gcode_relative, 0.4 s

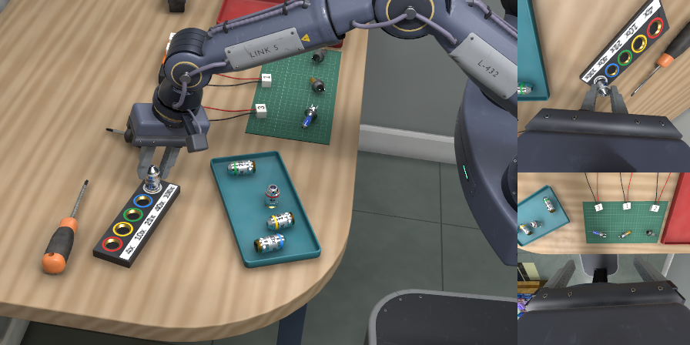R 423 -88 226, 0 0 -100, 0 -100 0, 110. L 686 153 54, 25 -2 -97, 89 39 22, 24. Camera 519 1147 944, 0 -75 -66, -100 -6 7

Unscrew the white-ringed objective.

T2 G91 G1 X0.3 Y-1.0 Z0.2 A-6.3 B2.0 C24.8 S39.1
